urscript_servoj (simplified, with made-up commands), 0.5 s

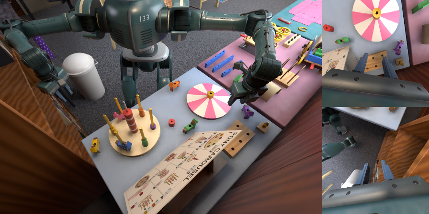R joints 98 65 -90 116 -83 95 -23, 397 -281 181, -1 1 -100, 96 -26 -1, 35. L joints 119 76 -113 92 102 -102 30, 400 458 199, -15 -4 -99, -25 97 0, 42. Torso joints 324. Base. Camera 813 203 750, -55 -7 -83, -8 100 -3
right: servoj([1.7083, 1.1386, -1.5649, 2.0265, -1.4496, 1.6634, -0.4090])
right: rq_move(175)
left: servoj([2.0736, 1.3198, -1.9731, 1.6012, 1.7726, -1.7838, 0.5220])
left: rq_move(159)
set_torso([0.324])
set_base([0.000, 0.000, 0.0000])

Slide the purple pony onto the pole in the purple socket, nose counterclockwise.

left: servoj([2.0023, 1.4867, -1.9699, 1.4827, 1.6022, -1.7556, 0.0332])
set_base([0.000, 0.000, 0.0001])
